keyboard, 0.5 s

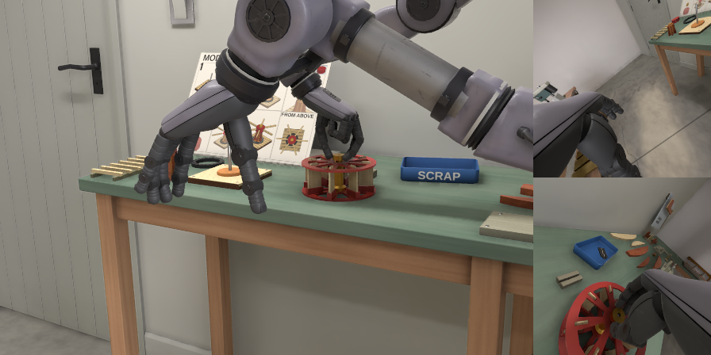R 137 289 1283, 0 100 0, 98 0 -22, 22, tips 15 28 124, 22 66 125, 5 63 126, -12 42 56, -28 40 51. L -66 201 694, 0 100 0, 85 0 -53, 96, tips 15 12 123, 26 -106 124, 5 -106 125, -16 -106 122, -40 -102 103. Base. Camera 1190, -1 25 97, 100 3 0

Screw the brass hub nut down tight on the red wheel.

R> a1 s1 q5 z8 thumb 0 -3 0 index 0 2 0 middle 0 5 0 ring 0 -2 6 little 0 -1 5
